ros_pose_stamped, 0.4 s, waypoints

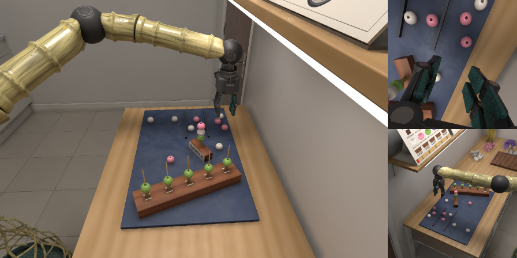R 659 -811 158, -1 0 -100, 41 -91 0, 49. Base. Camera -141 -918 647, 77 23 -59, 29 -96 0
pose: {position: {x: 0.6588, y: -0.8112, z: 0.1580}, orientation: {x: 0.978, y: 0.209, z: -0.003, w: 0.000}}
gripper: {position: 0.0486}
base: {forward: 0.0000, left: 0.0000, turn_left: 0.000}

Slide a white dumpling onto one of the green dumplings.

pose: {position: {x: 0.7647, y: -0.7862, z: 0.1067}, orientation: {x: 0.994, y: 0.113, z: 0.000, w: 0.001}}
